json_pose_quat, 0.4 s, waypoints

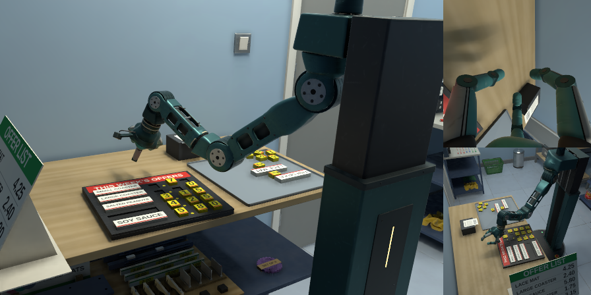R 676 218 876, 76 -14 -63, 43 -62 66, 52, tips 0 -34 152, 30 17 152, -30 17 153. Base. Camera -674 781 1377, 79 -52 -32, -54 -84 5
{"arm": {"position": [0.676, 0.218, 0.876], "rotation": [0.243, 0.826, 0.365, 0.353], "gripper": 0.052, "thumb": [0.000, -0.034, 0.152], "index": [0.030, 0.017, 0.152], "middle": [-0.030, 0.017, 0.153]}, "base": [0.000, 0.000, 0.000]}

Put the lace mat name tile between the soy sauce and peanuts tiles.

{"arm": {"position": [0.725, 0.108, 0.905], "rotation": [0.373, 0.628, 0.580, 0.362], "middle": [-0.031, 0.018, 0.153]}}
